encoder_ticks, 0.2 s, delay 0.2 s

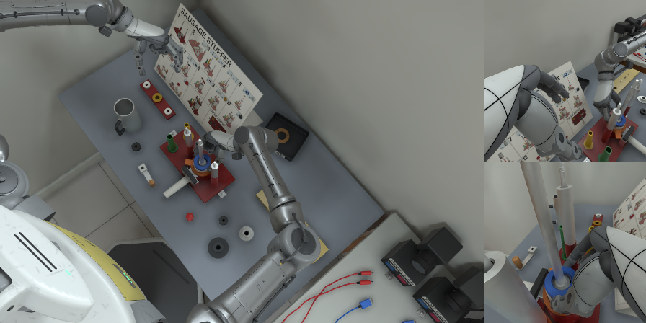R joints 60 22 -71 75 114 -60 -21, 511 87 100, -64 8 -77, 16 99 -3, 32, tips 13 15 134, 16 79 135, 7 49 68, -11 47 60. L joints 57 85 -57 110 123 -47 1, 575 297 338, -29 -41 -87, -81 58 0, 79, tips 11 -3 134, 26 -99 136, 7 -99 135, -11 -43 71. Torso joints 781. Base. Camera 236 -211 1340, 27 15 -95, 65 -76 7
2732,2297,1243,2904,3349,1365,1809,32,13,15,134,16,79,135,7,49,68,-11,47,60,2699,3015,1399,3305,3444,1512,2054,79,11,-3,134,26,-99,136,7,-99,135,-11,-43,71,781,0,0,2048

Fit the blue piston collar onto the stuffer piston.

2727,2287,1244,2885,3347,1361,1797,17,15,54,124,21,42,122,7,48,68,-11,46,61,2699,3012,1399,3300,3445,1510,2052,79,10,-3,134,26,-99,136,7,-98,135,-11,-43,71,781,0,0,2048
